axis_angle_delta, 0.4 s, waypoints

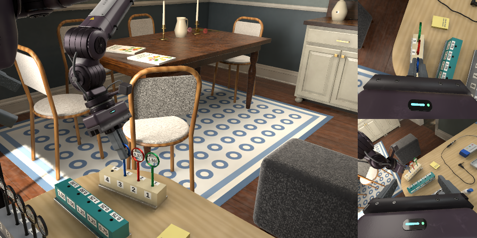R 500 -76 315, 32 73 -60, 85 -51 -17, 110. L 513 164 113, 48 8 -87, 17 -99 0, 5. Camera 1052 -304 520, -57 72 -41, 78 63 3

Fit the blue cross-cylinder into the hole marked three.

right position: 0.0 0.0 0.0; rotation: -0.25 -0.97 -0.03 0.1
left position: 0.0 0.0 -0.1; gripper: 2.3
